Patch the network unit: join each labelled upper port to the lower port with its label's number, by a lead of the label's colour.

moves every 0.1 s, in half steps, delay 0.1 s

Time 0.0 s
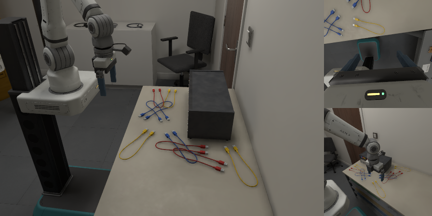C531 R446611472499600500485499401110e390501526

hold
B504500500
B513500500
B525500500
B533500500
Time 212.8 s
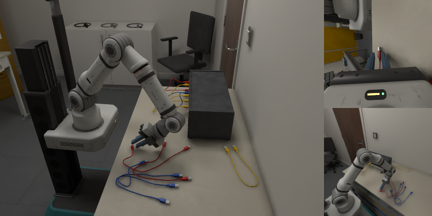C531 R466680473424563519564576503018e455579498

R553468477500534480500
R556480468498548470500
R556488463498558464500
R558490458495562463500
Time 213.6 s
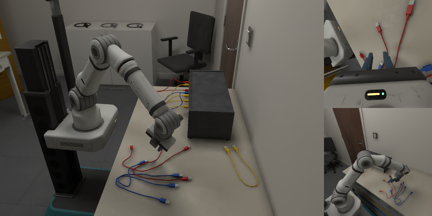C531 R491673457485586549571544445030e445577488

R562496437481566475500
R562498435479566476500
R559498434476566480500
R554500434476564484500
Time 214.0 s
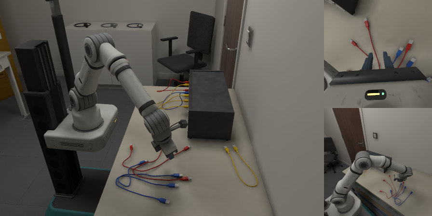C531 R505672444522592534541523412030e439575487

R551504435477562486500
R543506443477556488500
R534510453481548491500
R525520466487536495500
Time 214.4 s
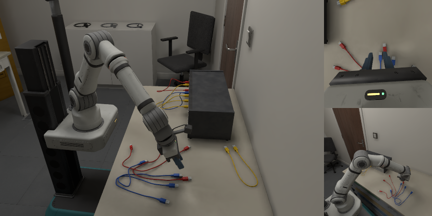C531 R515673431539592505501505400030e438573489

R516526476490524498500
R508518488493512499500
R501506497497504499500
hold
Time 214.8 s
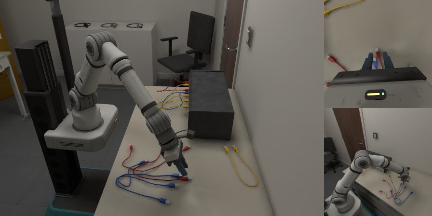C531 R518677426541591493486499401030e440574489

hold
hold
R501520502500494500500
R503538501500490500500
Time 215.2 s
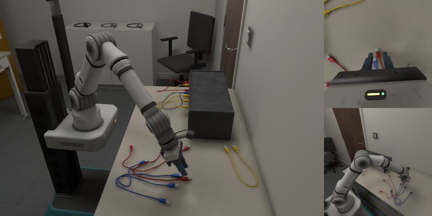C531 R518677426542591494486499401030e440574489

R503544501501492502500
R500534500500496500500
R500526500
R500520500
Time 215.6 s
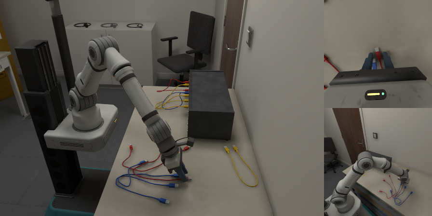C531 R518686427541591496491500400030e443578486

R500512500
hold
hold
R498504501501500502470
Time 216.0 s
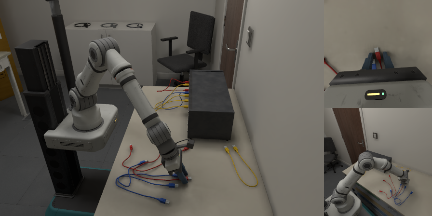C531 R518687426542591496491500400030e444579485

hold
hold
hold
R498502501
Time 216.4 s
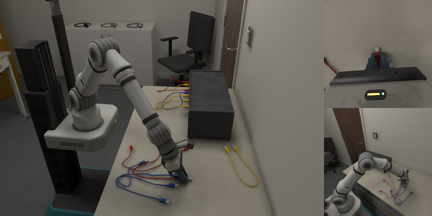C531 R518687426541591496491500400013e444579485

hold
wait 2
R525488498
R555472492
R587464491500496500500
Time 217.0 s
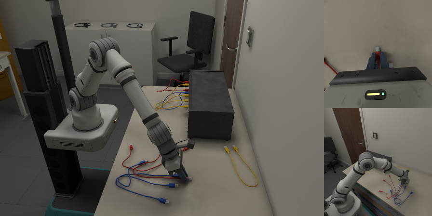C531 R520687426541591496491500400012e444579485

R604462493499490498500
R593464509499480498500
R565464531500468500500
R517464567500454500500
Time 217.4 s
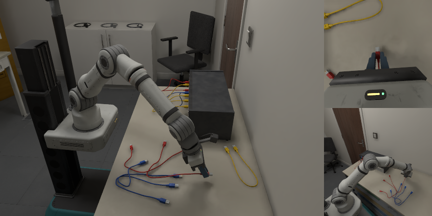C531 R539679425541591499499500400012e453586484

R477468594499444498500
R445476612501444497500
R427488615502448499500
R421500616501452502500
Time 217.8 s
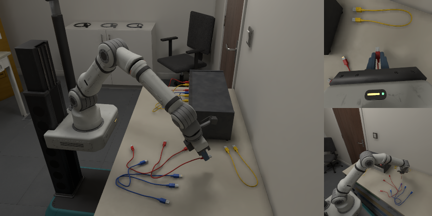C531 R537673443539591514535499406012e450580490

R421506616501458502500
R426512618501468502500
R432516618501478502500
R446516623
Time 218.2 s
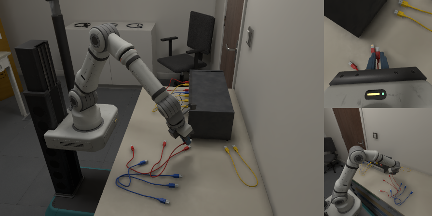C531 R521674468533591525562499421012e441568502

R458516626503504501500
R471516627502518499500
R482514627500530500500
R493510627501544502500
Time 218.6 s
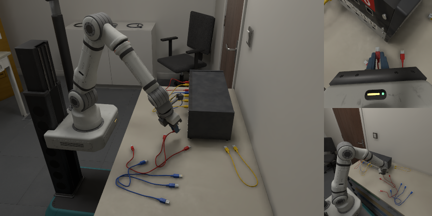C531 R512677495534591525561500420012e433561515

R500506619501552502500
R505502589500548500500
R506498560502542499500
R508496544502538499500
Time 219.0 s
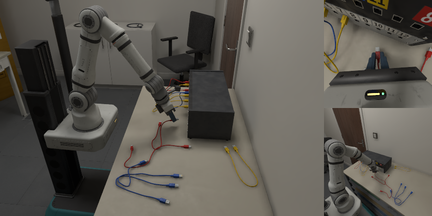C531 R512679519539591512531499405012e427557528

R509496542500536500500
R517496536500534500500
R524496531502534499500
R532496524502528499500
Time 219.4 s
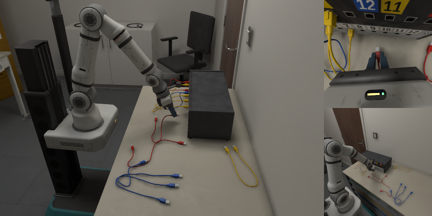C531 R514678528542591501505499400012e426557533

R540496511502518499500
R539498501500510500500
R523500499
hold
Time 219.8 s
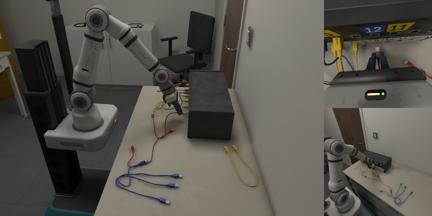C531 R522677531542591495490499400012e431558535

hold
hold
hold
R502500499
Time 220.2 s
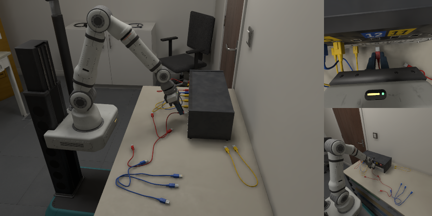C531 R523677531542591495490499401012e432558535

R513500499501500502500
R521500498
R524500496501500502500
R525500498
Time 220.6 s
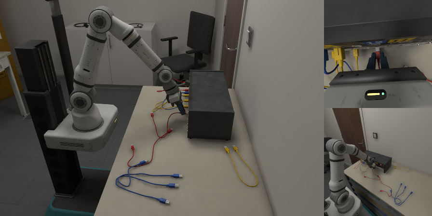C531 R526677531541591495490499401012e434559535

R525500498
R521500498
R523502497
R519502499
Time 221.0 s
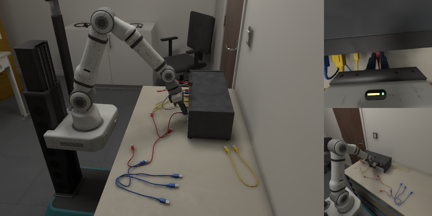C531 R528677531539592495490499401012e437560534

hold
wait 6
R503502501499500498500
R503502501499500498512
R503502501501500497500
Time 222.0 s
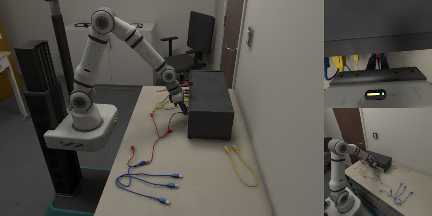C531 R528677531539592495490499401012e437560535

hold
hold
hold
hold
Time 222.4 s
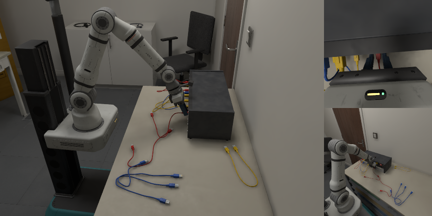C531 R529677531540591496490500401024e437560535

R497494499
R486472502500498500500
R474450505498494501506
R461446510499478503500
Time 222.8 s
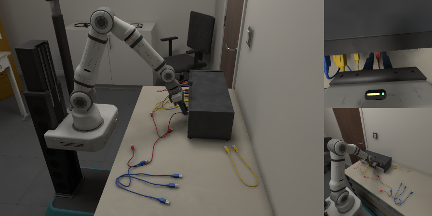C531 R527675531540591496490500400024e434559534

R453456518500458506500
R448472520500442506500
R445482523498432505500
R442492522498426505500
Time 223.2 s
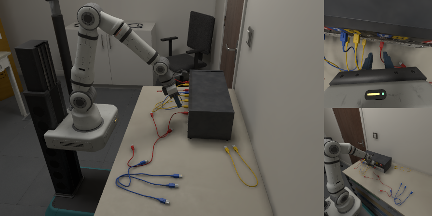C531 R518666534537593506517499402030e422555534

R441496520499426503500
R441502519502426499500
R442506518502426499500
R443512515504426498500
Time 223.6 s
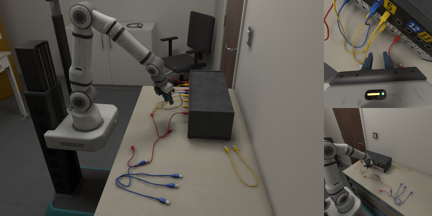C531 R505665538527593523565500424030e415554533

R445516514506426498500
R445518513507428497500
R446520510509430496500
R453524507510438498500
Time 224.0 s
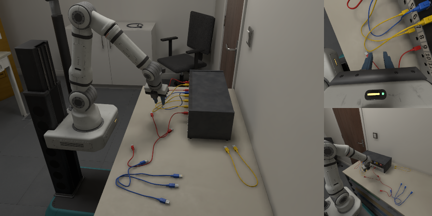C531 R493668542512592538595501469030e416554532

R461526506508446499500
R469532504506460500500
R479534502504472500500
R489522500
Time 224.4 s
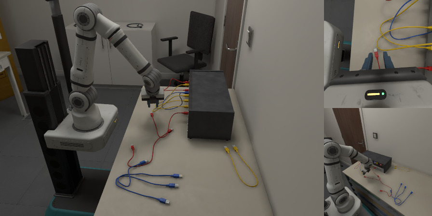C531 R484674543496589546600500508030e422556530

hold
R500500500500500500500
hold
R502500499
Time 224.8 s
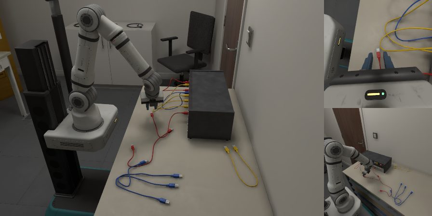C531 R483677543493588546599500514030e425556529

hold
hold
hold
R499518498500494500500
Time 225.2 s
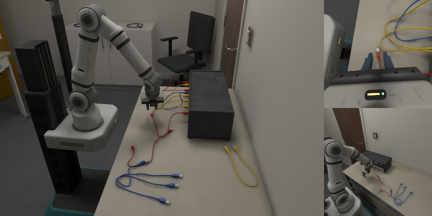C531 R483677543493588546599500514030e425556529

R499536498500490500500
R499542498
R499536498498496501500
R497528499
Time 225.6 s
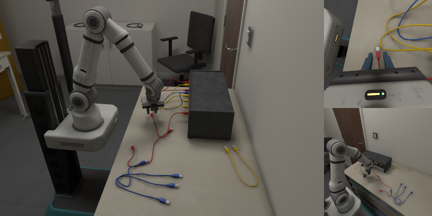C531 R483684543491588546598501519030e431558528

R500522500
hold
R500502500
R500502500500500500469
hold
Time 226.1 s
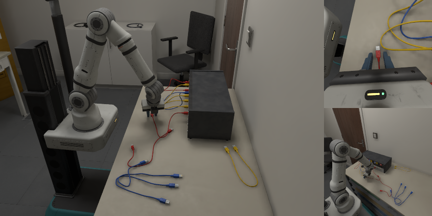C531 R483687543490589545598501520030e435560527

hold
hold
hold
hold
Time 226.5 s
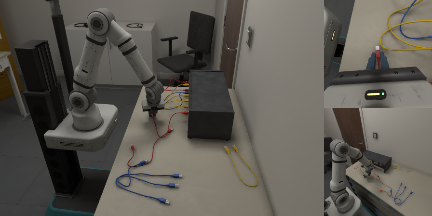C531 R483687543491589545598500520013e435560527

hold
hold
R498474501498506501500
R501446502496514500500
R507428506493530499500
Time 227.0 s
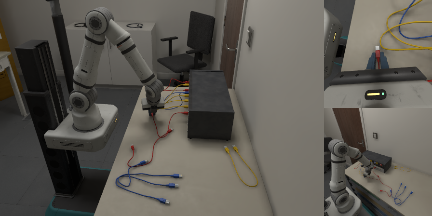C531 R483684543492589545599501516012e433559528

R518430512491546499500
R526438521489558500500
R534448529490564502500
R538458534494566500500
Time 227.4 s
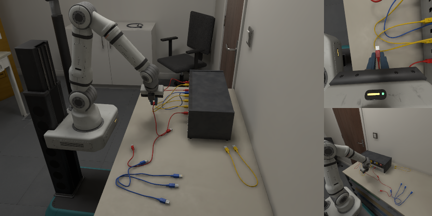C531 R487670546507592538598500481012e416554532

R544464538496568502500
R547468539498568501500
R549472538500568500500
R548476536502568499500
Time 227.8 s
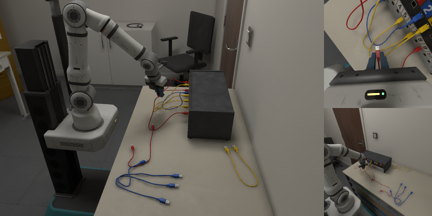C531 R497662554523593527577499436012e408553535

R550480535503568497500
R550484531504566494500
R550488527504564494500
R549496523503562492500
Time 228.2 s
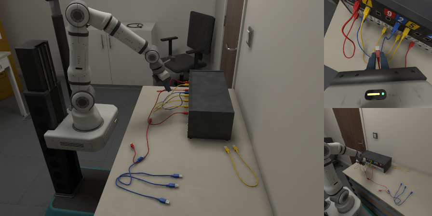C531 R508658561537592514538499408012e409553537

R549502518502562490500
R551508513502554490500
R551512507502542490500
R548512501501526493500
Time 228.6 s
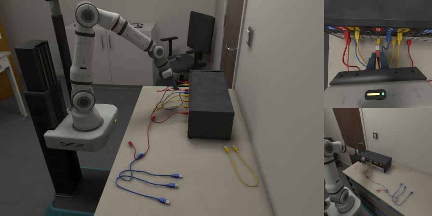C531 R519659565545589498498499400012e417555541

R540506496501512497500
R524502496500504500500
hold
R500500500
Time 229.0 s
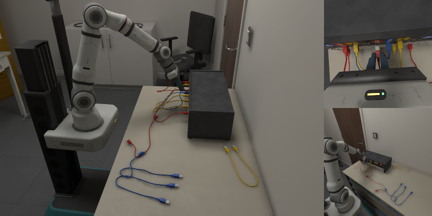C531 R526660564546588495490499401012e425556544

hold
hold
hold
hold
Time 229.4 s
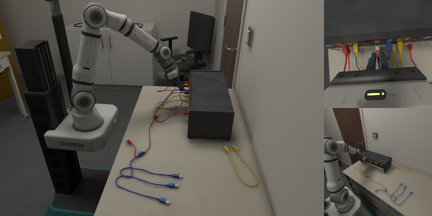C531 R526660564547588495490499401012e425557544

R502500499
R512500497
R520500496
R523500497501500502500
R521500498
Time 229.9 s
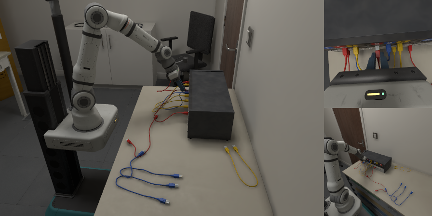C531 R528660564546588495490499401012e426557544

R523500499
R523500499
R521500498499500498500
hold
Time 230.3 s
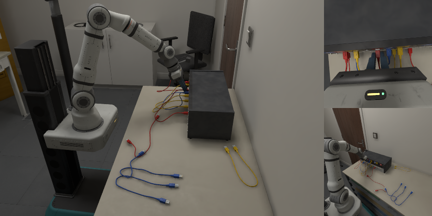C531 R531660563545589495490499401012e429558544

hold
R514500498
hold
hold
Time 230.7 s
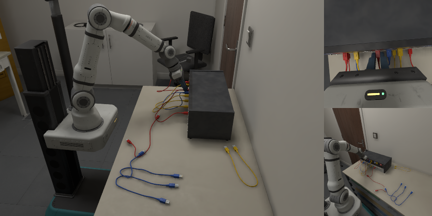C531 R531660563544589494489499401012e430558544

R517500499
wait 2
R502502499499500498500
R500502500500500496512
hold
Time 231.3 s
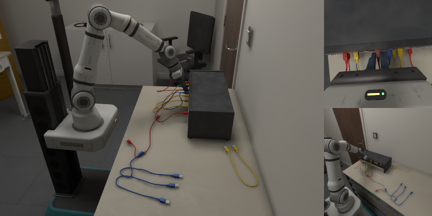C531 R531660563545589494489499401012e430558544

hold
R500500500
R496496502
R487476501
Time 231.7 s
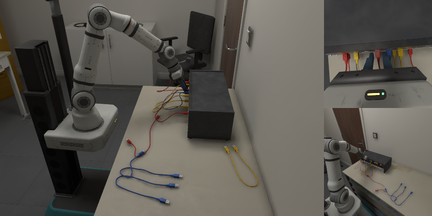C531 R531660563546589494489499401024e429558544

R476458495500504500500
R466456471500516500500
R460470441501532502506
R457486409501550502500
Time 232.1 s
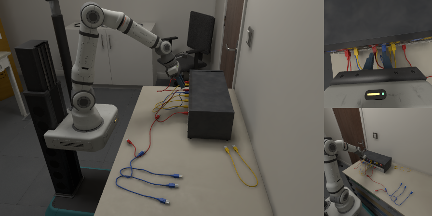C531 R526653559545589491481499402024e422556542

R455496389501562502500
R454500381498566501500
R452504377498568501500
R451504375498568501500
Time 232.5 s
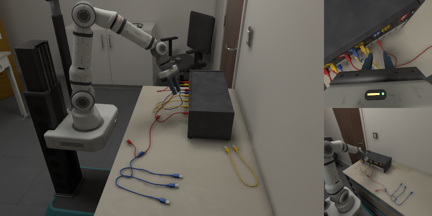C531 R516652536536589473441499419030e415554538

R450504376498568501500
R450504378497568499500
R449506378497568499500
R449510378497568499500
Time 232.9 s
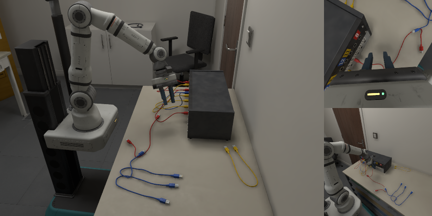C531 R505653510519589458409500458030e413554535

R449510380496568500500
R448510383496568502500
R449510385496568502500
R450510387496568500500
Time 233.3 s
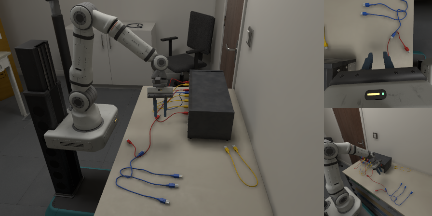C531 R494655485497588453400500507030e417554531

R451512390496568502500
R455512398496564502500
R459516409496556502500
R470522434496542502500
